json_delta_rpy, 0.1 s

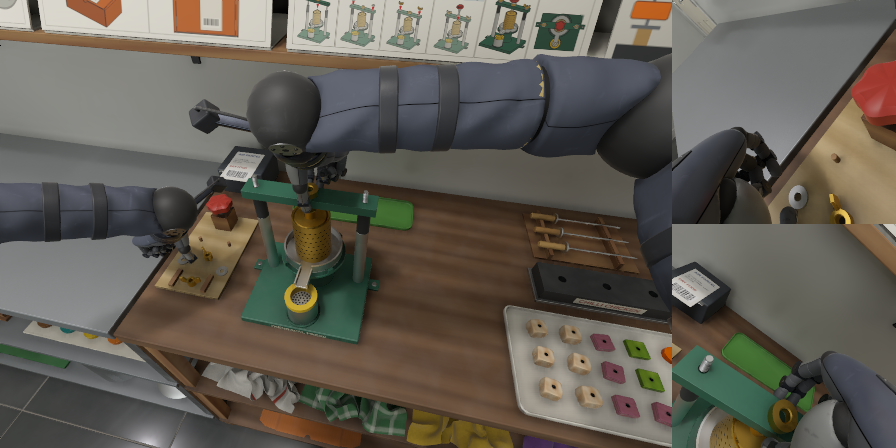R 510 94 230, 1 2 -100, 99 -10 1, 37, tips 15 21 125, 24 73 125, 6 72 125, -10 40 66, -21 39 60. L 509 385 33, 0 0 -100, -43 -90 0, 18, tips 17 -23 106, 17 -70 107, 6 -43 75, -10 -40 66, -21 -39 59. Base. Camera 130 9 572, 68 8 -73, 11 -99 0

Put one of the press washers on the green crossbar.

{"right": {"position": {"x": 0.3, "y": 0.1, "z": 4.7}}, "left": {"position": {"x": 0.2, "y": 0.1, "z": -4.3}}}
